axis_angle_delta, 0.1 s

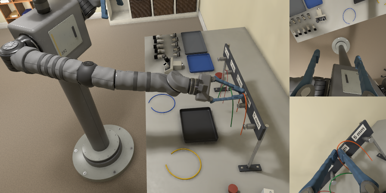R 950 -16 1106, 94 30 -16, 15 -79 -60, 2. L 303 154 1275, 0 0 -100, 2 -100 0, 124. Camera 969 -689 1752, -39 58 -71, 88 46 -11

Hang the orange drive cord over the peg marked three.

right position: -0.8 1.8 -3.2; rotation: -0.11 0.69 0.71 4.3; gripper: 0.0
left position: 0.0 0.0 0.0; rotation: -1.00 0.09 -0.02 0.1
